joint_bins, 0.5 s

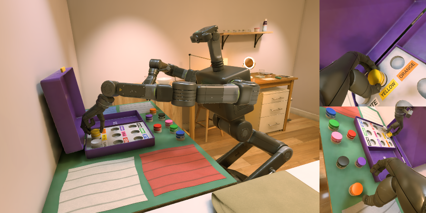R joints 127 80 -91 130 103 -67 7, 411 -243 124, 0 0 -100, 71 70 0, 61, tips 15 9 124, 24 85 125, 6 85 125, -10 40 67, -22 39 60. L joints 112 8 -95 42 85 -58 22, 766 51 77, 0 0 -100, -97 26 0, 34, tips 15 -21 124, 24 -70 125, 6 -71 126, -10 -43 56, -22 -42 51. Torso joints 130. Base. Camera 711 907 440, -28 -91 -31, -95 31 -4

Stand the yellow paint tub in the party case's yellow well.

129 128 128 128 128 127 128 164 128 128 128 128 128 128 128 128 128 128 128 128 128 128 128 128 129 117 132 134 136 132 52 127 128 128 128 128 128 128 128 128 128 128 128 128 128 128 127 128 128 128
